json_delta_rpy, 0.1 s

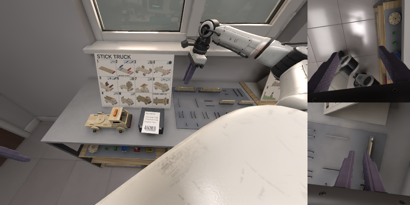R 451 -479 126, 7 12 -99, 82 -57 -1, 19. L 380 280 147, -1 1 -100, 82 -57 -1, 86. Base. Head -33 49. Camera 135 -43 499, 55 -36 -75, -55 -84 0

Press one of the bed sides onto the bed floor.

{"right": {"position": {"x": 2.9, "y": -10.8, "z": -9.4}}}
